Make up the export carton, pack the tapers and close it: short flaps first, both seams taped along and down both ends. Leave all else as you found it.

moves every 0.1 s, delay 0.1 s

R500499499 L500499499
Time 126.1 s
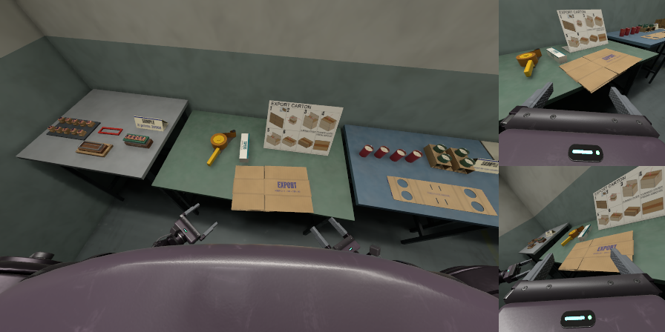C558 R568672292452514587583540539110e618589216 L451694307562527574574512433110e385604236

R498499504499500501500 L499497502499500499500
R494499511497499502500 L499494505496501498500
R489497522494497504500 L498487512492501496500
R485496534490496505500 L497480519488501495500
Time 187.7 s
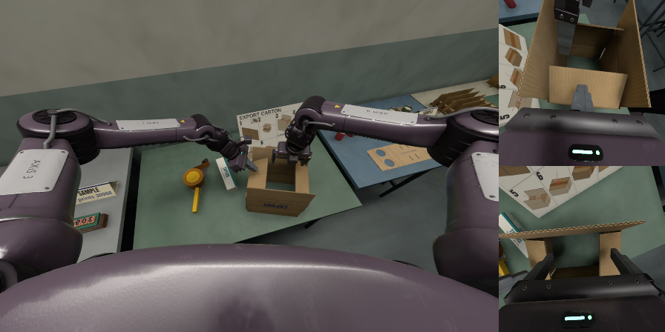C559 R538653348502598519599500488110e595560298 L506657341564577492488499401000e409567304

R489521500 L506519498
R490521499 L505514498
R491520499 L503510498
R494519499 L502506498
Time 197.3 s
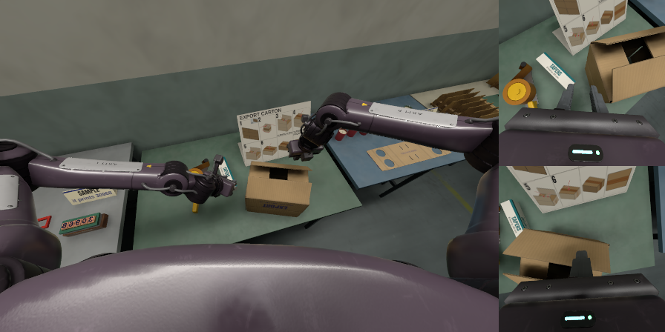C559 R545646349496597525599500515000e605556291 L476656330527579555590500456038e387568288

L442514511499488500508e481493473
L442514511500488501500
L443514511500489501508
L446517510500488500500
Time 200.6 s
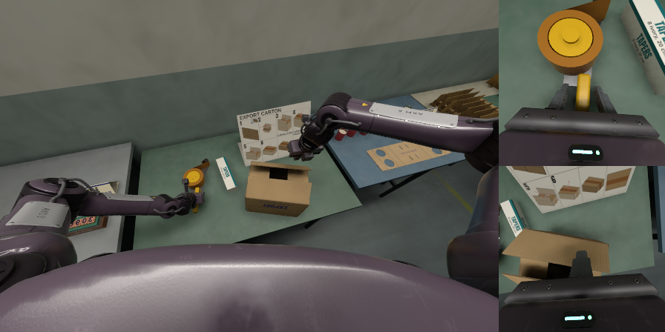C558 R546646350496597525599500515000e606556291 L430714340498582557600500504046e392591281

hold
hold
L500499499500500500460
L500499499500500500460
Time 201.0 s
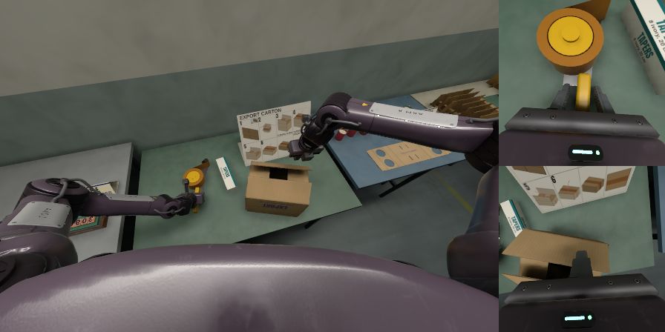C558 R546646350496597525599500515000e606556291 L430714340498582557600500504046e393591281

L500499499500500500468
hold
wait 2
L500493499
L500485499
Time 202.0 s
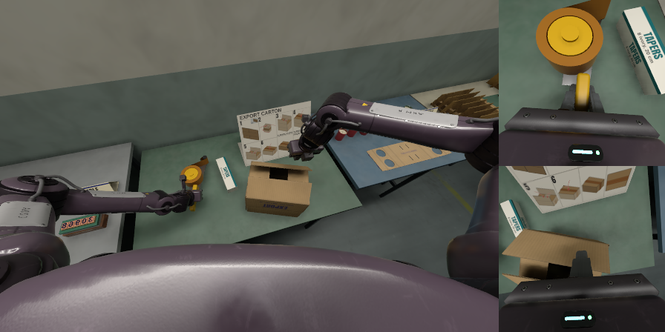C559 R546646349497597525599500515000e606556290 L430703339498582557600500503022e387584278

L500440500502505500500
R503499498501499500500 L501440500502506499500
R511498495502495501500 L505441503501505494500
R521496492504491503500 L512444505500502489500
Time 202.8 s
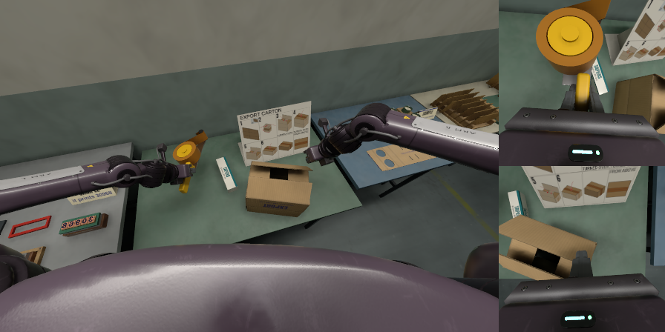C559 R557644346487594531595502532000e621555271 L436658342519582554597478500022e372561262

R550491481510478506500 L533453513493485472500e502491506
R549491481510478506500 L532453514493485473500e501493506
R547492482510479506500 L530455514494486474500e502496506
R542492484509481505500 L527459512494487476500e502498505
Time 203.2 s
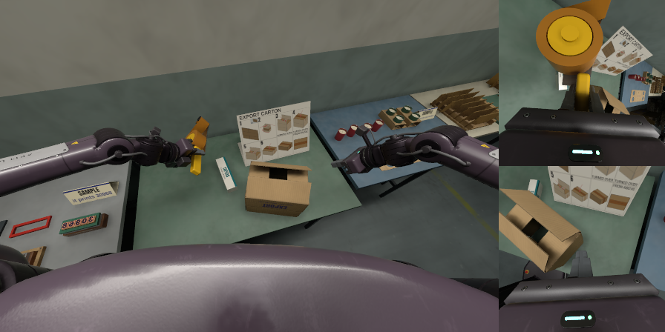C558 R582640337465586538577503564000e629556243 L452635349543575550574439529022e371558264

R532494487507485503500 L520468509496490482500
R520496491504490502500 L513479505498493489500
R509498495 L506489502500496494500
R501498498
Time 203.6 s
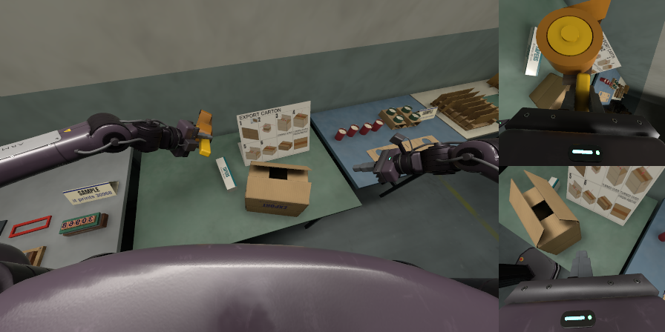C558 R596637332451579537560500580000e629555234 L462621354555566552548425544022e371557265

R498499498500500500500
hold
hold
R500499499
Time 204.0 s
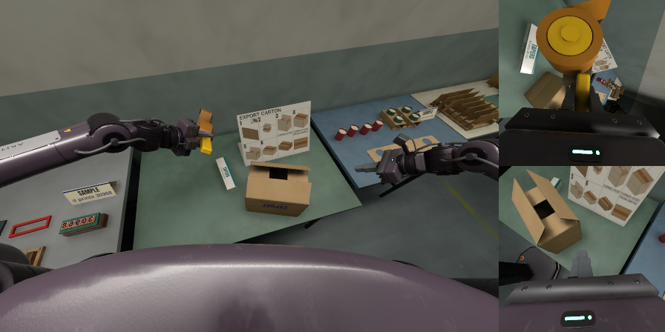C558 R597637332451579537559500580000e629555234 L463621354556564552546423545022e372558265

B499497502
L499498499502500501500 B498490510
B496480521
B495471531
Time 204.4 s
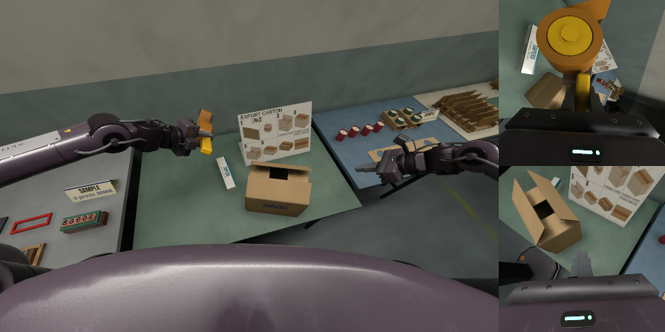C559 R598637332451579536559500580000e630555233 L463621354556564553546423544022e372557266

B493462539
B492455547
B492449553
B492446556
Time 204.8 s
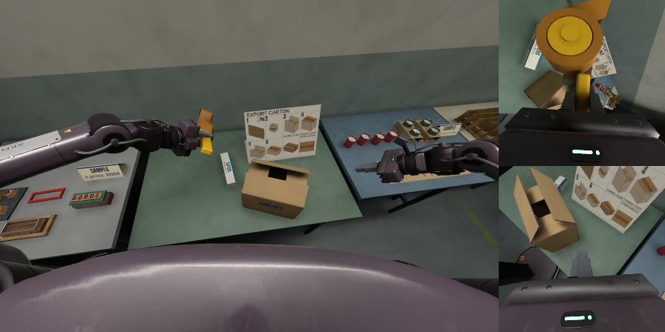C558 R598637332451579537560500580000e627555232 L463621354555564553547423544022e370558269

B491444558
B491445558
B492447556
B492451552
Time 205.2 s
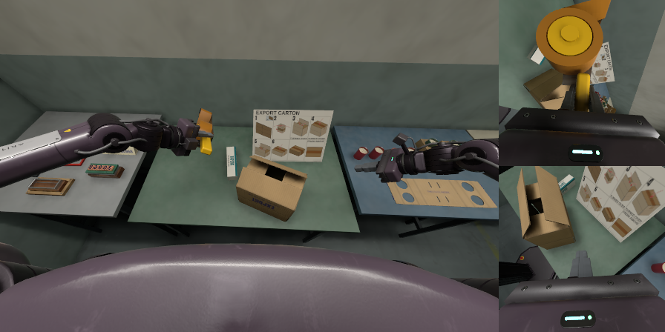C558 R597637332451579537559500580000e626555232 L462621354555564553547424544022e369558269

B493457546
B494464538
B495473529
B496482519
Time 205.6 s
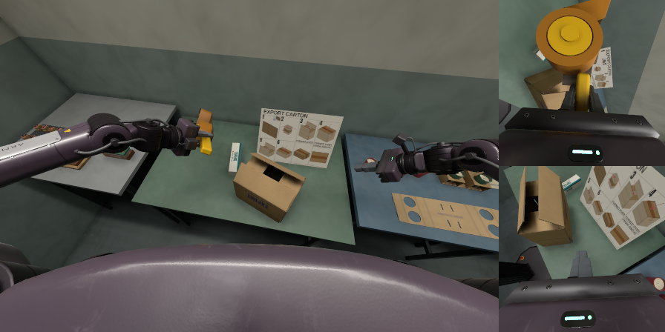C558 R596637332451579536559500580000e627555234 L462621354555564553547424544022e369558267

B498492508
hold
hold
hold
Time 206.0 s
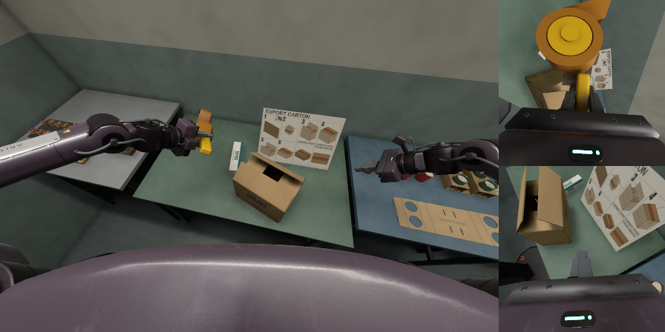C558 R596637332451579536559500580000e629555234 L462621354555564553547423544022e371558265

hold
hold
L504496498499498498500
R501499499 L507494497495495495500
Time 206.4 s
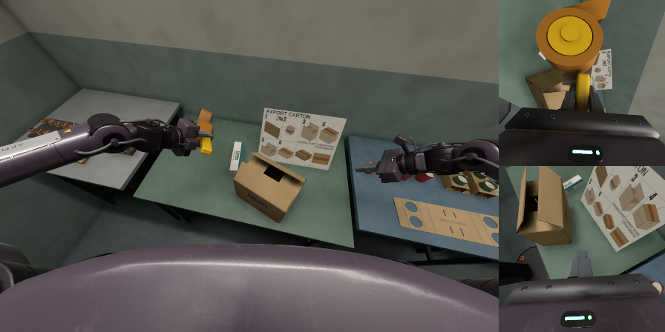C558 R597637332451579537560500580000e629555234 L463621354555564553546423545022e371558265

R500498500 L511491496490491491500
L514486496486487486500
L515484494484485484500
R500499499 L517484493482484483500
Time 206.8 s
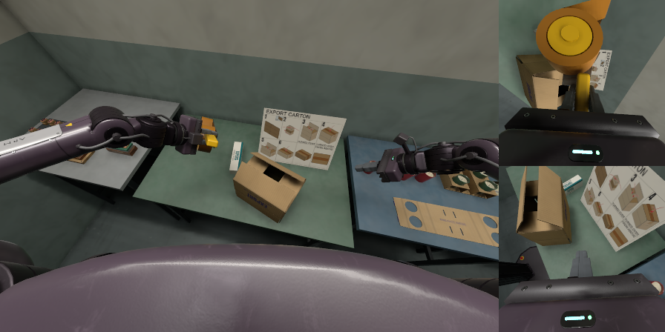C558 R597637332451579536559500580000e629555234 L468617353558565549524428565022e372557267

L517484492481483482500
L517483492481483481500
L517483493481483482500
L517483493481483482500
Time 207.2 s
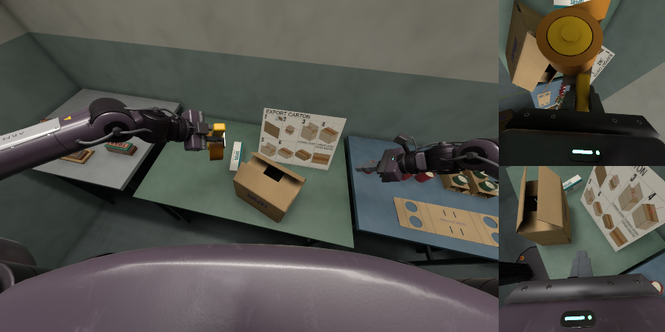C558 R597637332451579537559500580000e629555234 L476610350564562545487451586022e373558270

L516483493481482482500
L516483493480482481500
L517483494480483481500e503498507
L517483493480483482500
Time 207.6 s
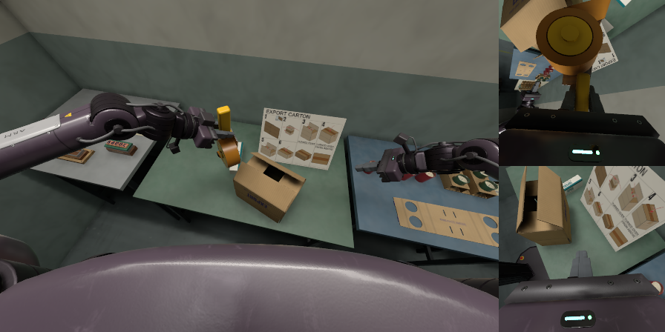C558 R598637332451579537559500580000e629555234 L484603347569557545454487588022e374558272

L516483493480483482500
L516484494480483481500
L516484494480483482500
L518484492481484483500
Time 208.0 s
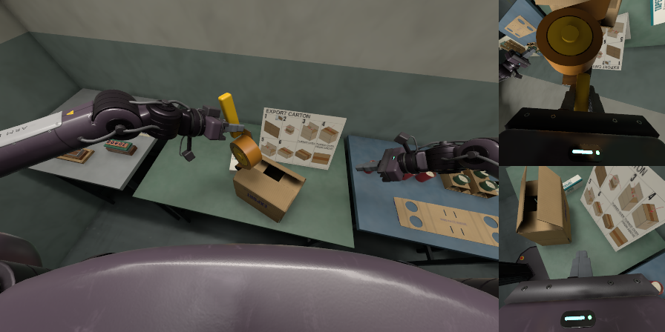C558 R597636332451579537560500580000e629555234 L492596345573551546435529570022e376558274

L524487490485486486500
L531492486490490491500
L540498481495494498500
L548501477500498502500e536499543
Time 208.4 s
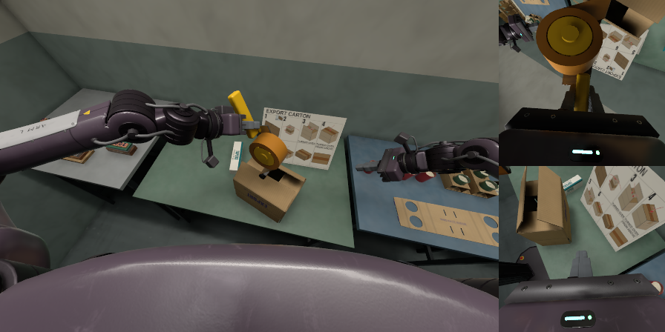C558 R598636332451579537560500580000e629555234 L505592341572549550430552550022e380560282

L551502476503500504500
L551503475504500506500
L551503474504500506500
L552503474503501505500e569495533
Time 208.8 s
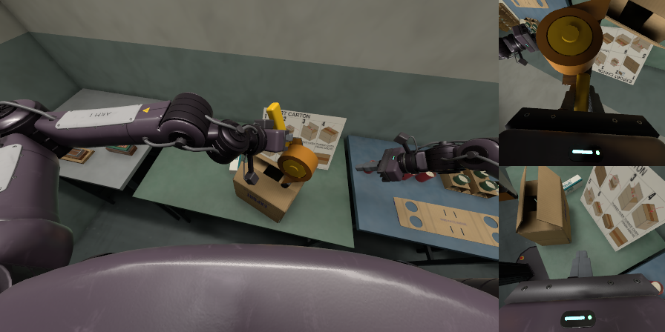C558 R597637332451579537560500580000e629555234 L524594332567551553426544551022e401559301

L552503474503501505500e574492525
R498498499 L550504474504500506500e578504516
R496494505500499500500 L545509476504500506500e570526505
R494488514500497500500 L539516479504501506500e556541495
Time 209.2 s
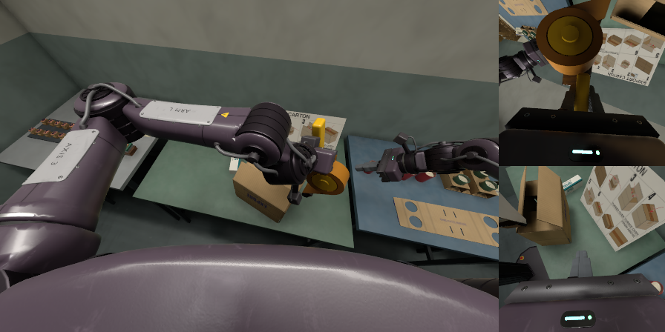C558 R597637333451579536559500580000e628555234 L550597320561554558422531554022e434558313

R490480526500495500500 L527527485504501506500e537543489
R485474535500494500500 L516537490504501506500e521531489
R477475536500492500500 L507542494504501506500e512510494
R469480531500490500500 L502542496503501505500e508496499
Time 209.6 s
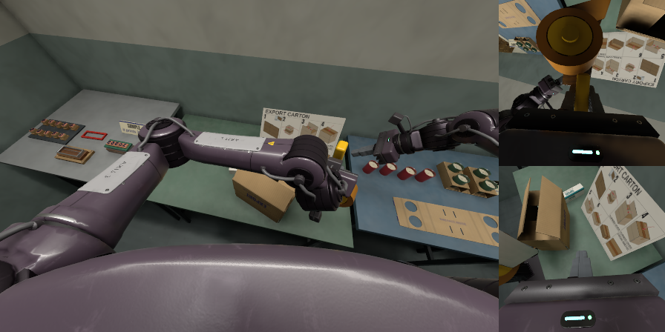C558 R592628346447579532553500585000e627555246 L562611315555556561419519556022e452575310

R459491520501489501500 L498539499502500503500e505490501
R449500509501487502510 L495536500501500502500e502488504
R444506504501486503500 L494527501
R441509505502486504540 L494517500
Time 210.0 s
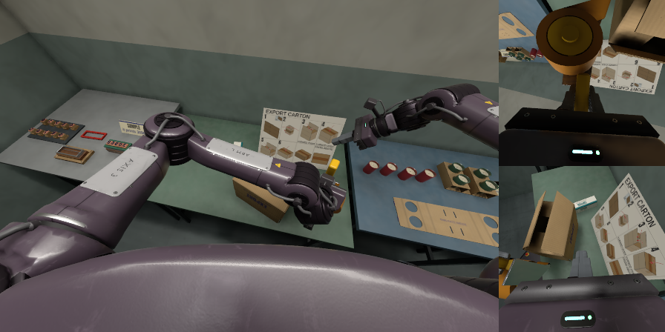C559 R573626354441577522536501593000e624554261 L562629315552557563418513556022e456572309

R440511507502486505540 L495508501
R441511507502486506540
R443512501501487505540 L498499499
R445513493501489504540
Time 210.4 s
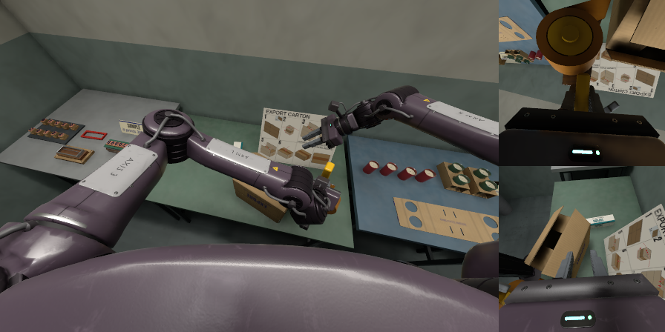C559 R547631357431572510514500599039e616557276 L561632316552557563418513556022e456571310

R447513484501491503540
R449514476501493501540
R452514473501494500535 L499498497500500499500
R456514474500495500500
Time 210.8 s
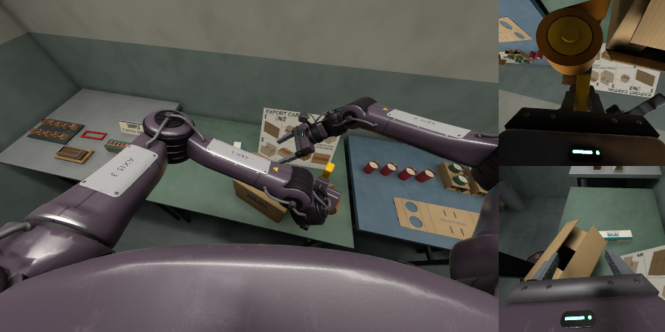C559 R524638349428570501501500600097e610562284 L561632316552557563418513556022e456571310

R467510481500496500500e489504511
R479506488e492502509 L498498500499500499500
R490502494500499500500
hold
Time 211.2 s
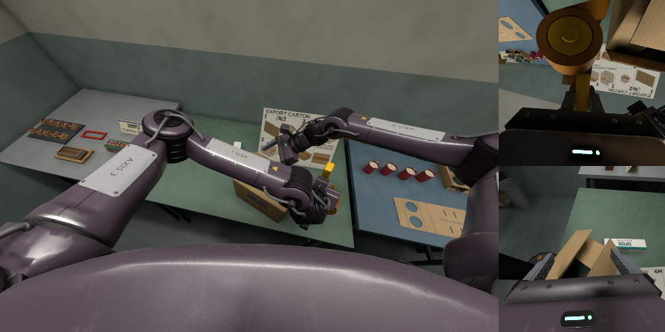C559 R512642342428570497496500600110e606564288 L561632316553557563418514556022e456571310

hold
hold
L499498498
hold
R497499499 L498498498
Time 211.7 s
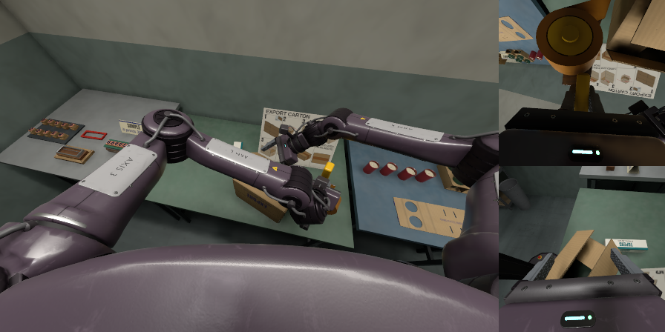C559 R512642342428569497496500600110e606564288 L561632316553557563418514556022e455571310

R496499499 L496498498
hold
hold
hold
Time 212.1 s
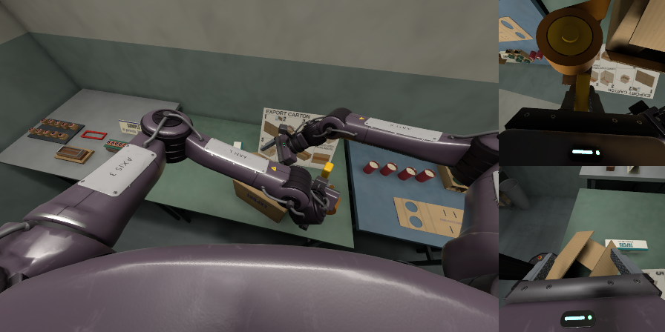C559 R511642342428569497496500600110e606565289 L561632316553557563418514556022e455571310

R499507498
R500515498500499500493
R500522498500498500500
R499526499500495500478
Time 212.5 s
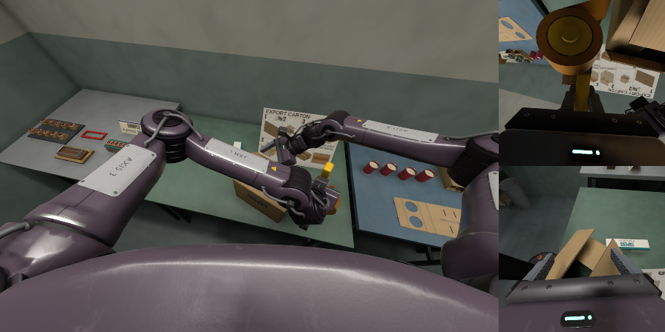C558 R511645342428569496495500600110e605566289 L561632316553557563418514556022e455571310

R499527499500490500500
R499524498501486500471
R499523497501485499500
R499523498500486499491
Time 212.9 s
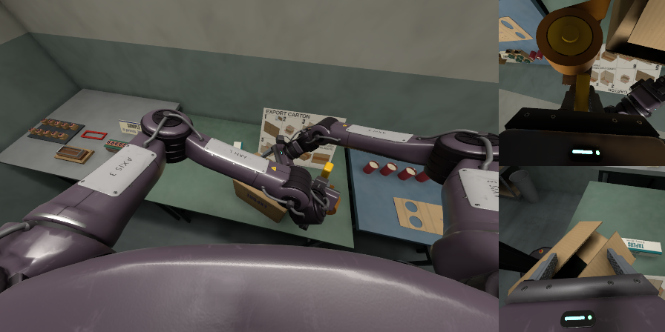C559 R511657342429569486481500598089e597569294 L561632316553557563418514556022e455571310

R499521498500490499500 L497499500
R499518499500494499500 L493500503
R499514499 L489500506499500500500
R499509499 L486500508499500501500
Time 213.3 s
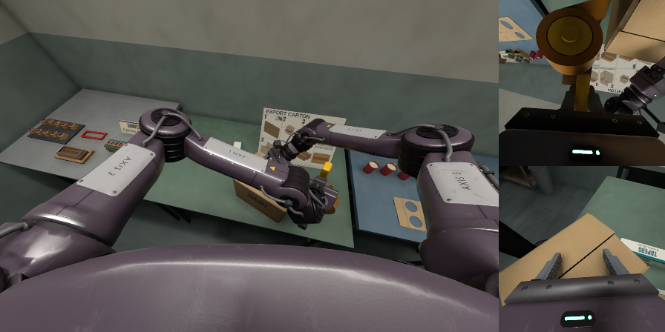C558 R511665342432569475465500594080e587572301 L559632317553557563418514556022e454570311

R500506498500500499500 L486500508e489491503
R501505497 L488500507499500500500e490490503
L490499506e491491502
L490499505
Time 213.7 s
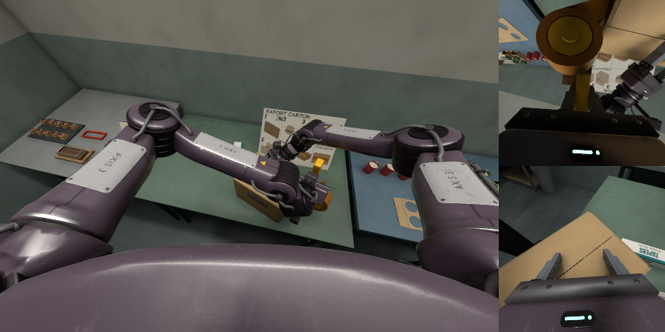C558 R511666343432569474464500593080e586572301 L555633320552558562418514556022e449567312

L491499505
L492499505
hold
hold
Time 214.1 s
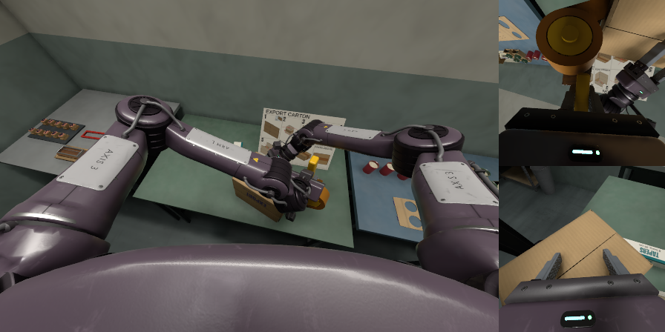C558 R511666343432569474464500593080e586572301 L552633322554559561419517556022e446565313

hold
hold
L497497501
L497493501
L497488501
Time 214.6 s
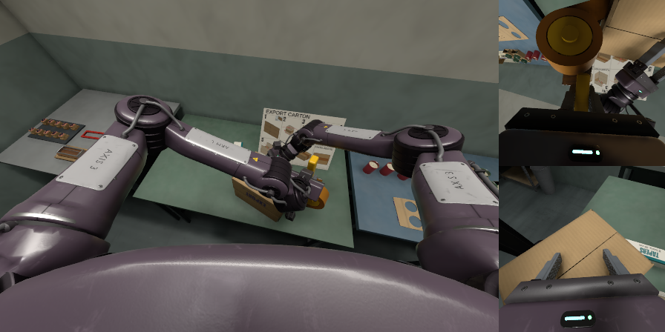C558 R511666343432569474464500593080e586572301 L552633322554559561419516556022e446565313

L497483501
L497481501
L497480501e500499500
L496480502
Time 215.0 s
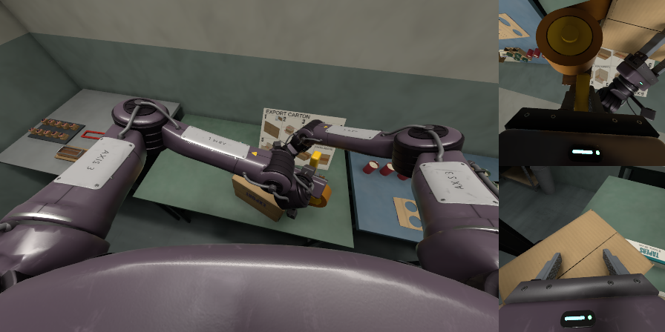C558 R511666343432569474464500593080e586572301 L552627322553559561419516556022e444566313

L495482503
L492487505
L489492507502500501500
L487496508501500500500
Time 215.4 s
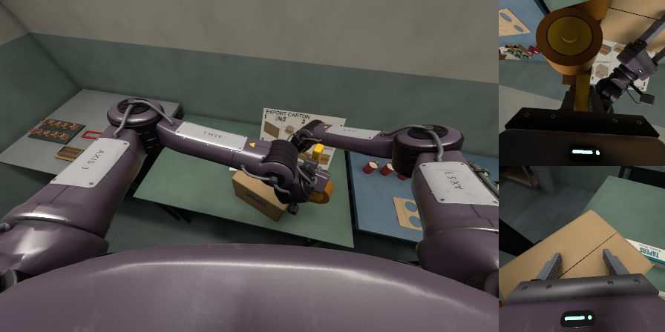C558 R511666343432569474464500593080e586572301 L551620323553559561419516556022e442566313

L485498509500499500500
L487500508500499501500
L490502506501500502500
hold
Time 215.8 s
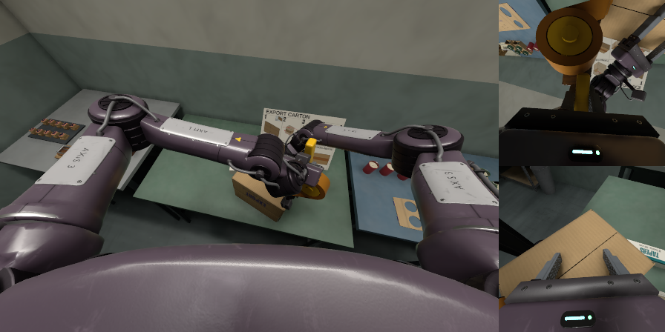C558 R511667343432569474464500593080e586573301 L547618327555558560419519555022e436564313

L498503500
hold
hold
R500501500500501499500
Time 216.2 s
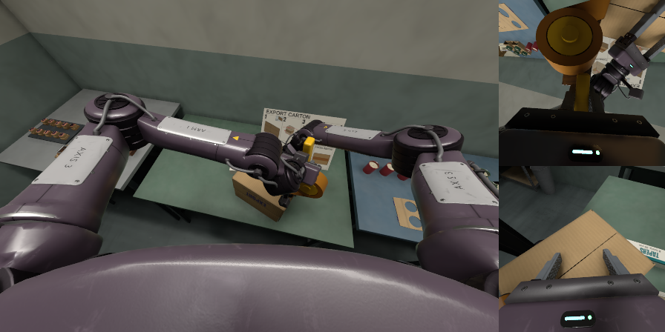C558 R511666343432569474464500593080e586572301 L546618327555558561419518556022e435563313

R500496502500503499489
R502488508501504498500
R507482514501505497460
R515485519501504496460
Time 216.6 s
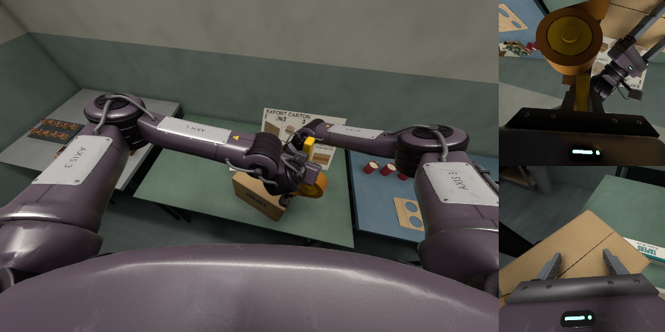C558 R512664344432570477468500595080e588571300 L546618327555558560419518556022e435563312

R523493522502503495460
R524502521502501495460
R520510515501500495465
R512514507501500497500
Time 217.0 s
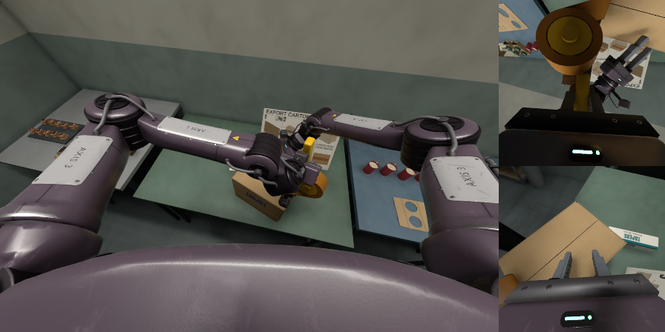C558 R521662354436575481472500596032e587567302 L546618327555558561419518556022e435563313

R505515501
R502511498
R500507497
L495503501499500500500e496495500
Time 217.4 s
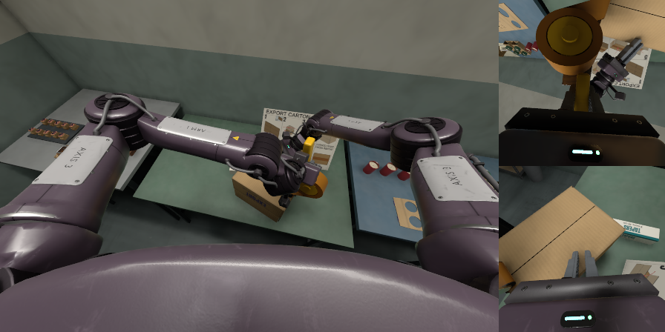C558 R525667356438576482472500596011e584569303 L546618327555558561419518556022e435563313

R500507497 L492503505498500499500
L486504509497500498500
L481504512497500497500
L478505515497500496500
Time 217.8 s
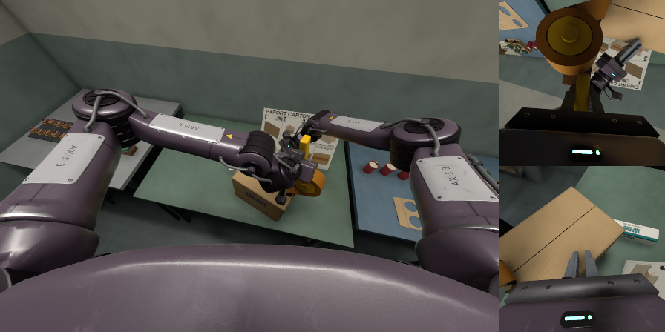C558 R524666357437576482472499596011e583570304 L543618329556557559420522555022e430561313

L477505515496501496500e469495491
L475505516496501496500e468494490
L474506517496500496500e469497489
L473506518496500495500
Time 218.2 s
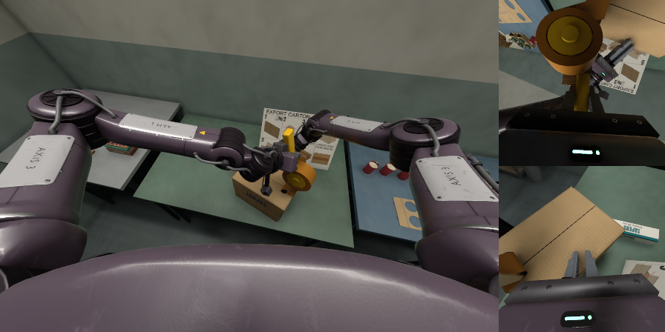C558 R525667357437576482472499596011e584570304 L534618336562556555423532555022e416559309

L472507518496500495500
L471507519496499495500
L472507518495499495500
L473507518496500495500e480500486
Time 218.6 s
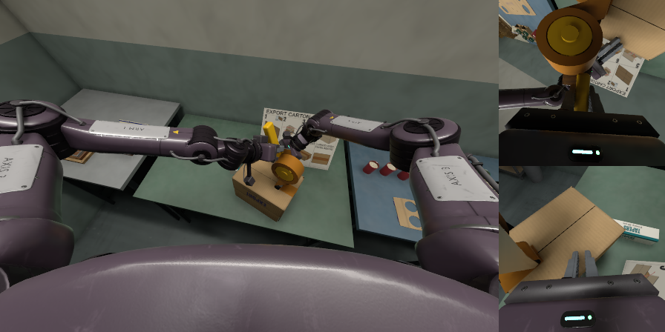C558 R525666357437576482472499596011e584570303 L523620344568552552427544552022e402560302

L473507518496500495500
L472508518496500496500
L473508518496500496500
L473509518496499496500
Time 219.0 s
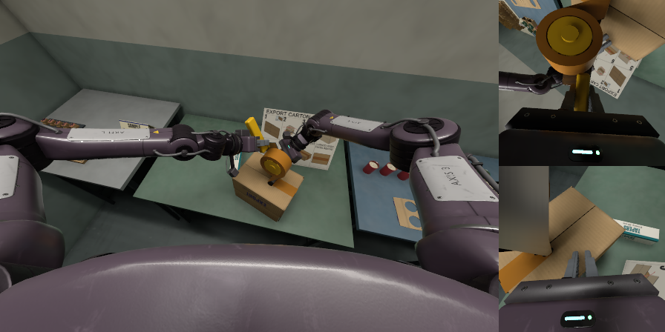C558 R525666357437576482472499596011e584570303 L511622352573549547432555548022e393561295

L473509518497499496500
L473509518497499496500
L473509519496500496500e496500496
L474509519496500496500
